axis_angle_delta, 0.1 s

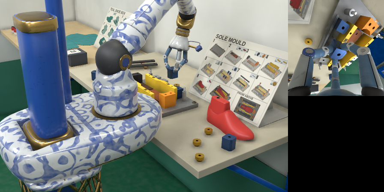R 488 289 954, -26 0 -96, -96 0 26, 27, tips 0 -16 143, 22 8 145, -23 9 146. Base. Camera -402 -961 1487, 47 79 -40, 86 -51 -1

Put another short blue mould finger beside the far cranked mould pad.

position: 0.3 0.4 -2.7; rotation: 0.64 -0.50 0.58 0.9; gripper: 1.3; thumb: 0.0 1.4 -0.7; index: -3.1 -0.8 -1.8; middle: 3.3 -1.1 -2.0
base: 0.0 0.0 0.0
